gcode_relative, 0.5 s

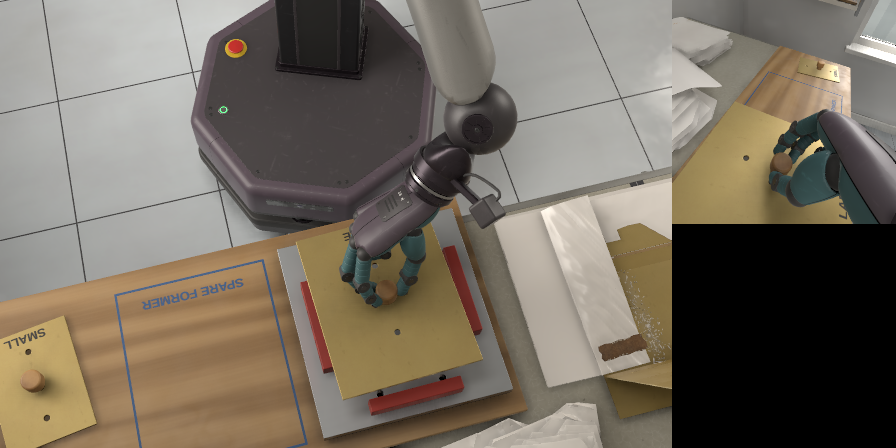R 639 188 120, 40 15 -90, 36 -93 1, 17, tips 16 35 124, 24 67 125, 3 66 123, -10 40 66, -22 39 60. Camera 977 164 1094, -39 -5 -92, -13 99 0

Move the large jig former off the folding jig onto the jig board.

G91 G1 X44.4 Y-103.4 Z8.8 A0.0 B0.0 C0.0 S2.1
